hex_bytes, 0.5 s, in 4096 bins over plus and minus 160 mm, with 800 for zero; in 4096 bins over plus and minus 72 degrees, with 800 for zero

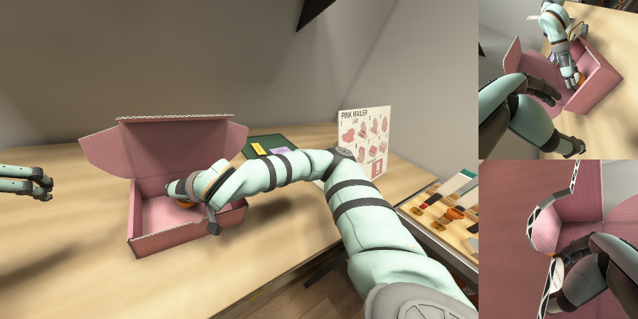R -88 360 290, 4 83 55, -100 1 7, 52, tips 13 5 104, 17 70 105, 3 69 105. L -275 221 129, 0 95 32, -82 19 -55, 61, tips 12 -3 104, 18 -76 105, 3 -76 105. Base. Head -32 22. Camera 388, 10 60 80, 99 -16 0

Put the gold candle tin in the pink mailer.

81F7FD8408008008008908008008008008008008008008008008008008008008003CA800800800800800800800800800800800800800800
